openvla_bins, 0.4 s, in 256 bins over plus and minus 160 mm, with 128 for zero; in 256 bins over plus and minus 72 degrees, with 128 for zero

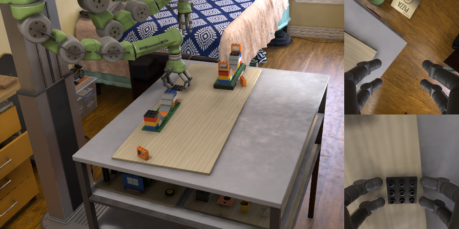R 25 -127 2119, 7 87 48, -87 -18 46, 55, tips 18 -36 135, 18 36 135, -18 36 135, -18 -35 135. L 71 -465 2385, 7 88 48, -19 -46 87, 65, tips 18 41 147, 18 -41 147, -18 -41 147, -18 41 147. Base. Camera 923, -7 -87 -48

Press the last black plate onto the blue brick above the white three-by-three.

128 131 130 128 128 128 77 128 137 124 128 120 124 128 119 124 128 136 125 128 128 128 128 128 128 133 128 128 128 128 128 128 128 128 128 128 128 128 128 128 128
